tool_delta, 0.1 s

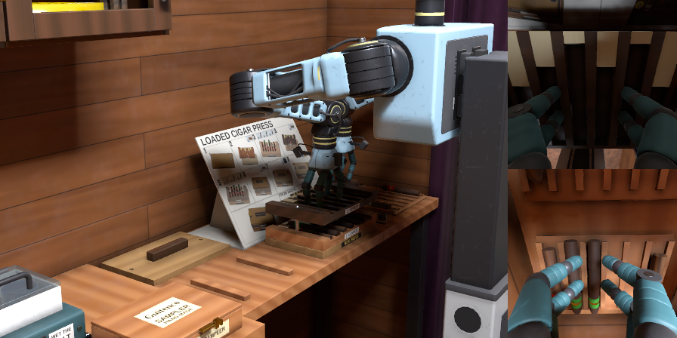R 268 576 2117, 0 100 0, -60 0 -80, 24, tips 19 -20 131, 19 20 131, -19 20 131, -19 -20 131. L 174 520 1702, 1 100 -1, 61 0 79, 73, tips 19 43 131, 19 -47 131, -19 -47 131, -19 43 131. Base. Camera 617, 0 25 97, 100 1 0

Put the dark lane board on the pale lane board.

R500500500500500500501t500500500i500500500m500500500r500499500 L500501528500500500485t500464492i500553484m500553485r500449484 B500500500
